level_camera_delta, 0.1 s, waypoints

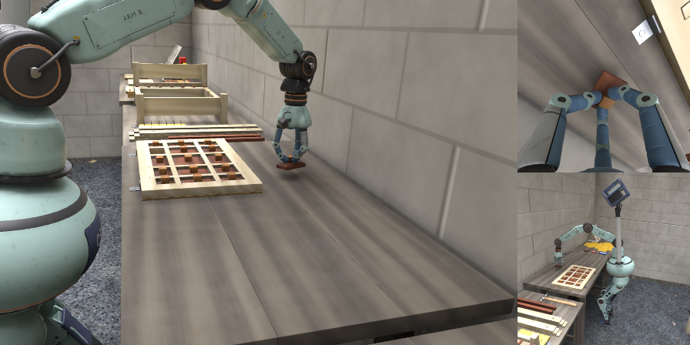R 106 335 1144, 1 100 0, -60 0 80, 13, tips 0 -11 143, 15 6 144, -15 6 144. Base. Camera 388, 1 32 95, 100 -4 0

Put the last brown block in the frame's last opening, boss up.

R500473500499501500487t500514492i473489483m527489482 B500500500
